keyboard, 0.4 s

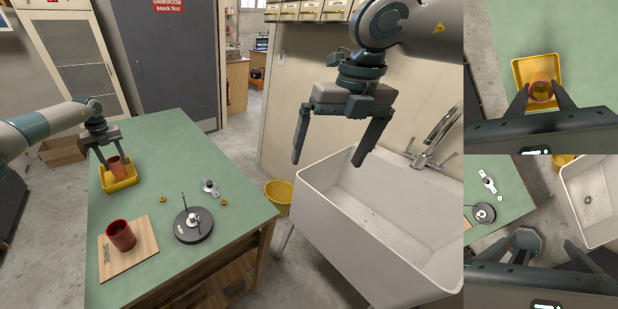R 218 260 330, 0 100 0, 100 0 -7, 128. L -503 506 605, 0 100 0, 82 0 57, 57. Base. Camera 1441, 0 60 80, 100 0 0

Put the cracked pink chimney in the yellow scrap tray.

L> f5 s1 x4
